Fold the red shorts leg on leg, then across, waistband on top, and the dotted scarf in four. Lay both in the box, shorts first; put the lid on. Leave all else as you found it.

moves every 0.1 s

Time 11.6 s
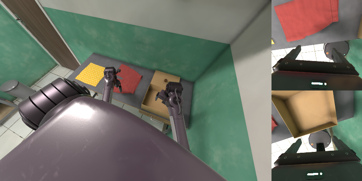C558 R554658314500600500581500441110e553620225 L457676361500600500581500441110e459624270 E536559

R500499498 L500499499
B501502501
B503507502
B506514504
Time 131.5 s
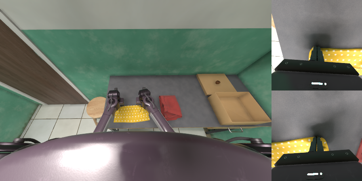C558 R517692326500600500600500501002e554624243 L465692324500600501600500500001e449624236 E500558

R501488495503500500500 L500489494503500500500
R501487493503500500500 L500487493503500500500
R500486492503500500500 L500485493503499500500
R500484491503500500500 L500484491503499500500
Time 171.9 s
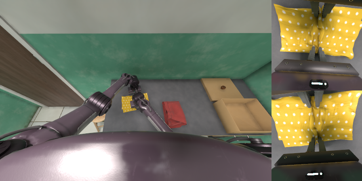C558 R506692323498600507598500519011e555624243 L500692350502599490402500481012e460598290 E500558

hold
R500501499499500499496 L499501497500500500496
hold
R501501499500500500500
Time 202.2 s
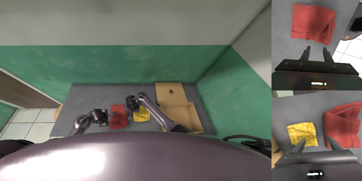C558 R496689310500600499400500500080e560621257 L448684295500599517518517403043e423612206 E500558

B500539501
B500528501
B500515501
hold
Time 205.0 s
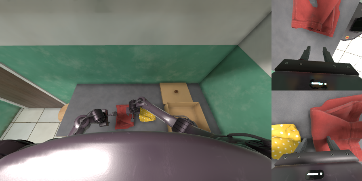C558 R495710312494600500400494497069e561618266 L448684295500598517518517403043e419612205 E500558

R501507499
R501506499
R501505499
R501504499
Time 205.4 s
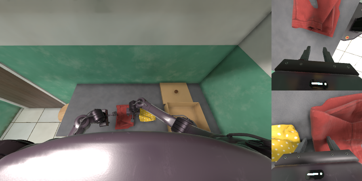C558 R495712312494600500400494497069e561617266 L448684295500598517518517403043e419612206 E500558

R501503499
R501503499
hold
hold
R499502499500500499493
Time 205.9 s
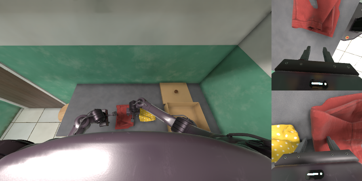C558 R495713312493600500400493497069e560617267 L448684295500598517518517403043e419612206 E500558

R497502498500500499485
R496502498
R496502498500500499477
R496501498
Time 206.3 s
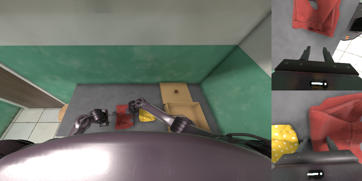C558 R493713312493600500400493497056e559617267 L448684295500598517518517403043e419612206 E500558

R498502498500500499481
R500502498
R500502499500500498490
R498502499500500499490
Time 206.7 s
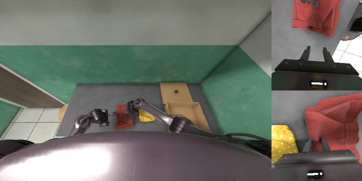C558 R491712312493600500400493497029e558617267 L448684295500598517518517403043e419612206 E500558

R498502498500500499490
R497502498
R496503498500500499490
R495502498500500500490
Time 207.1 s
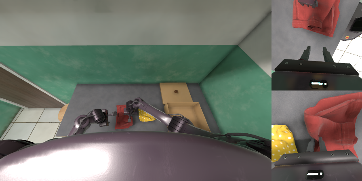C558 R490712312494600500400494497014e556617268 L448684295500598517518517403043e418612206 E500558

R495503497500500500493 L500500499
R494503497
R494503496499500500495
R495503496499499501495
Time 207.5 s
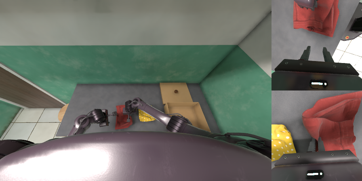C558 R488712312495600500400495497008e554616268 L448684295500598517518517403043e418612206 E500558

R497504496
R498505497
hold
hold
R498502497
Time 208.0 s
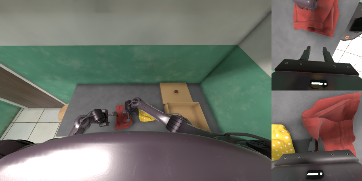C558 R488712312494600500400494496007e553616269 L448684295500598517518517403043e418612206 E500558

R498501497
R498499497
R498497498
R499495498
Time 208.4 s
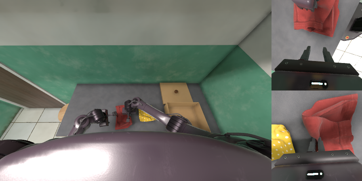C558 R487711312494600500400494496007e554616268 L448684295500598517518517403043e419612206 E500558

R499493499
R498491499500501501500
R498489498500501502500
R498486499500501502500
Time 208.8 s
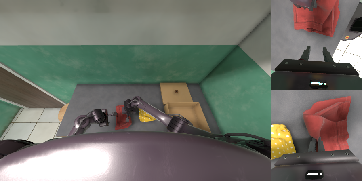C558 R487707311493600500400493497007e555617267 L448684295500598517518517403043e419612205 E500558

R498484499500501502500e502503494
R497483499500501502500e501503493
R497483499500501502500
R497482500500501502500
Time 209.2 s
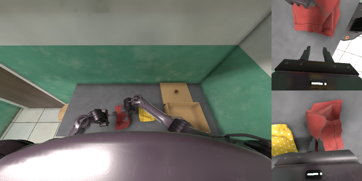C558 R485699312489599500401489499007e556618264 L448684295500598517518517403043e419612205 E500558

R498482499500501502500
R498482499500501502500
R499482499500501503500
R500483499500502503500
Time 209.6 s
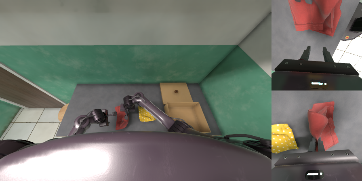C558 R484692312486599500401486500007e557619262 L448684295500599517518517403043e419612205 E500558

R501485499501503502500
R502485499501503502500
R502484500501503502500
R503485499501504502500
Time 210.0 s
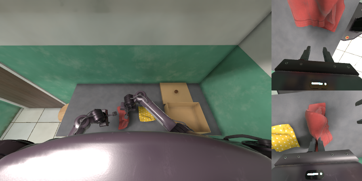C558 R484684312483598503402483505007e557620259 L448684295500599517518517403043e419612205 E500558

R503485499501504502500
R504485499501504502500
R503485499502503502500
R504485499502503502500
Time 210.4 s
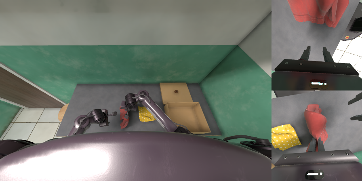C558 R485678312480598506403480510007e557621255 L448684295500599517518517403043e419612205 E500558

R505486499501503502500e495503488
R504491499
R501497499500501500500
hold
